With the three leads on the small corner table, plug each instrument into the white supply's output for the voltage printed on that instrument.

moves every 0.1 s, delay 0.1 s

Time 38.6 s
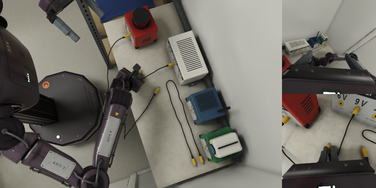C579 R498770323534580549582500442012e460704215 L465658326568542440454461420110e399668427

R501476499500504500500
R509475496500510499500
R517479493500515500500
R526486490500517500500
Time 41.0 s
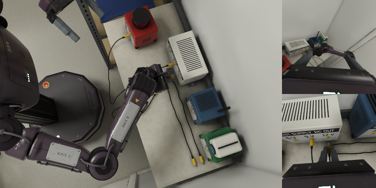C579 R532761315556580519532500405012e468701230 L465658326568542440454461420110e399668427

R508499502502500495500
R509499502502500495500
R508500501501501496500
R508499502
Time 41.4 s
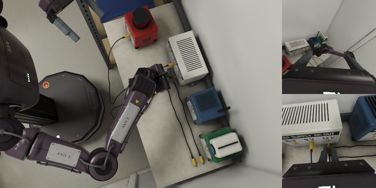C579 R536761316561577520532500405012e467702229 L465658326568542440454461420110e399668427

R508498503501500499500
R510497503
R513496503501501498500
R512496503
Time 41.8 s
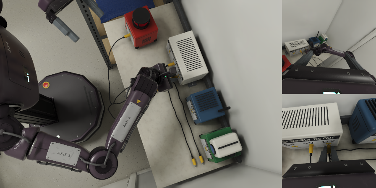C579 R538761316562576521532500405012e468702231 L465658326568542440454461420110e399668427

hold
hold
R507496501
R506496501
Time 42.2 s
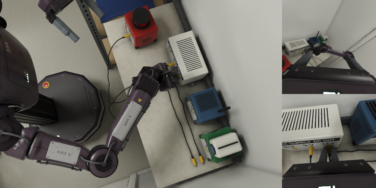C579 R540761317562576520531500405012e468702232 L465658326568542440454461420110e399669427

R502497500501500499500
R498499499
R497499499500500499500
hold
hold
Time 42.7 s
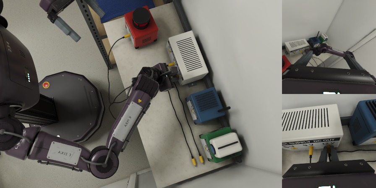C579 R540761317563575521531500405012e468702231 L466658326568542440454461420110e399669427

hold
hold
hold
R497499499500500501510
R497499499500500501508
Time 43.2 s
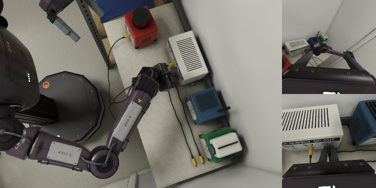C579 R540761317563575520531500405012e468702231 L465658326568542440454461420110e399668427

hold
hold
hold
hold
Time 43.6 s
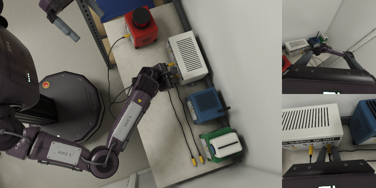C579 R539761317562576520531500405022e468702231 L465658326568542440454461420110e399668427

R495494499500499500500
R488485497500498500500
R481480493500494500500
R477482489499487501500
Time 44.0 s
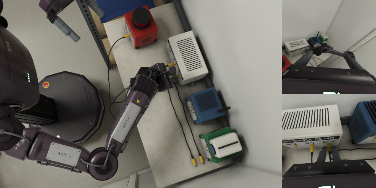C579 R537758316562576521533500405020e468701229 L465658326568542440454461420110e399668427

R475488484499483502500
R475494480499482502500
R475500477499481502500
R474503476499481502500e479491467
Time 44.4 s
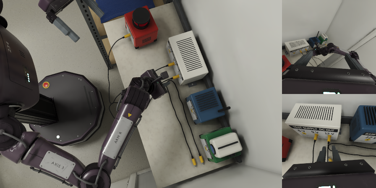C579 R526753309554577534553499415020e462698215 L465658326568542440454461421110e399669427

R475505476499482502500
R477506478499482501500
R482510483499484501500
R489513491499488501500
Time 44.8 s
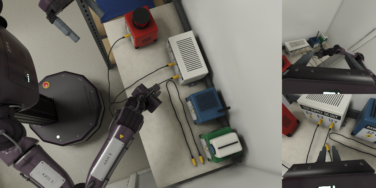C579 R516755299541579546575499434020e452694201 L465658326568542440454461420110e399668427

R495512497499493501500
R498506500
hold
hold
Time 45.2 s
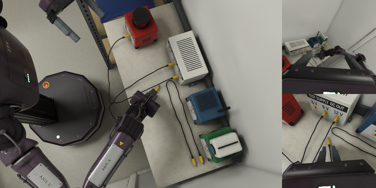C579 R513760297534580549582500443020e450694199 L465658326568542440454461420110e399668427

hold
R501509503500497500500
R504518506500495500500
R505518508500496500500
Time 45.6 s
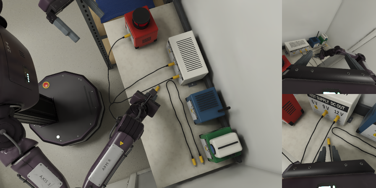C579 R513761297534580550583500445020e450695200 L465658326568542440454461420110e399668427

R505514509500497500500
R504510510
R505506511500499500500
R506503511
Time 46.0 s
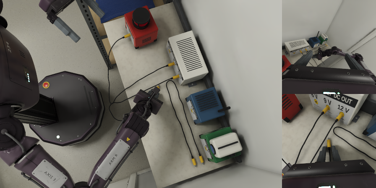C579 R516768301531580552586500449020e453698204 L465658326568542440454461420110e399668427

R505502511
R503501506
hold
hold
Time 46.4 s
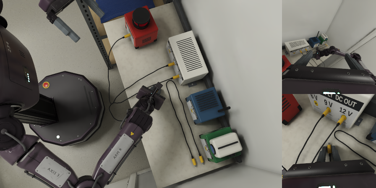C579 R519770305530580552586500449020e456700208 L465658326568542440454461420110e399668427

R498499500500500500481
hold
R499499501
hold
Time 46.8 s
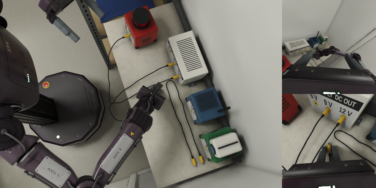C579 R519770305530580552586500449020e456700208 L465658326568542440454461420110e399668427

hold
hold
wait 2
R500493491500501500500
R503487481500503500500
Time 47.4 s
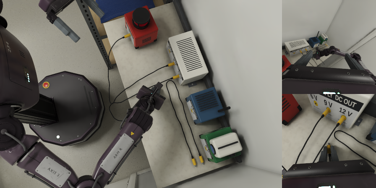C579 R519770305530580552586500449012e456700208 L465658326568542440454461420110e399668427

R506485475501508500500
R509486474500513500500
R514488474500516500500
R518491476500517500500
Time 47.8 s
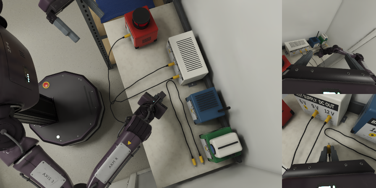C579 R522763294538580547577501437012e452697202 L465658326568542440454461420110e399668427

R520494476499517500500
R521493476499517499500
R521494477500517499500
R522495478500517500500
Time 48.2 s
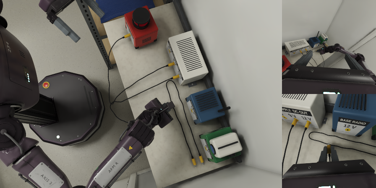C579 R532761283549580535558500419012e451696200 L465658326568542440454461420110e399668427

R522496481500517500500
R522498486499516500500
R519501494499512500500e513499514
R516503501500508500500e512501514
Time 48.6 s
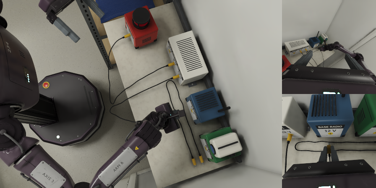C579 R542760275555580522537500407012e453696203 L465658326568542440454461420110e399668427

R509501502
hold
hold
hold
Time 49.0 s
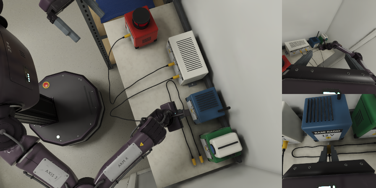C579 R546761276556580519532500405012e456696206 L465658326568542440454461420110e399668427

hold
hold
R504500502500501499500
R508500503
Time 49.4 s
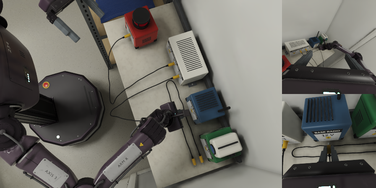C579 R546761276557580519532500405012e456696206 L465658326568542440454461420110e399668427

R509499504
R508498503
R507498503
R508498503500500499500
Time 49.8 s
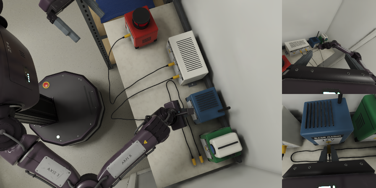C579 R550761277557580519531500405012e458697209 L465658326568542440454461420110e399668427

R511498504500501498500
R513498505501501498500
R512498504
hold
